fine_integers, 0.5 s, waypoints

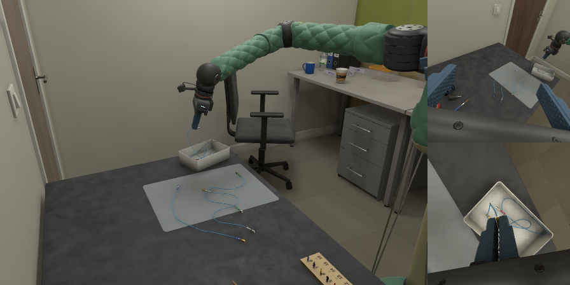R 584 -740 163, 20 -21 -96, -45 -89 10, 4. L 583 55 513, 48 -83 -29, -87 -49 -6, 110. Camera 1203 324 637, -50 -76 -41, -83 56 -2
58409,-73968,16349,28789,-6672,3638,397,58270,5486,51287,18319,-11258,14075,11000

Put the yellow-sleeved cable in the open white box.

58137,-73813,9441,28865,-6701,3533,539,58273,5487,51280,18301,-11253,14091,11000
